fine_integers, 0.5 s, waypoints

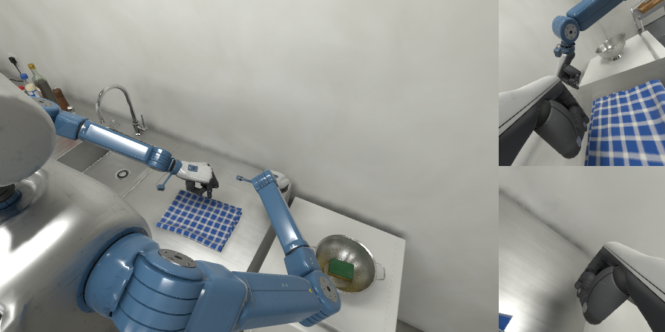R 773 -186 110, 3 0 -100, 100 0 3, 0, tips 30 62 114, 24 68 177, 9 62 106, -14 57 94, -31 55 85. L 615 39 155, 12 -23 -97, -49 83 -26, 0, tips 30 -62 114, 25 -66 176, 9 -62 105, -15 -58 94, -31 -55 85. Camera -10 -437 1149, 63 29 -72, 45 -89 3
77310,-18577,10995,22061,22075,394,0,3003,6243,11397,2442,6781,17677,890,6161,10562,-1405,5681,9415,-3138,5494,8517,61466,3947,15548,-7969,29533,-3883,0,3030,-6227,11434,2468,-6630,17630,858,-6168,10534,-1455,-5754,9436,-3116,-5493,8459

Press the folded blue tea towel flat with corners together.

68508,-14280,11050,22751,22874,2219,0,2960,6301,11386,2425,6778,17710,878,6135,10630,-1421,5654,9448,-3147,5499,8520,63412,-913,12713,-1564,30462,-6957,48,3061,-6257,11428,2426,-6774,17712,856,-6168,10525,-1460,-5756,9427,-3102,-5495,8450
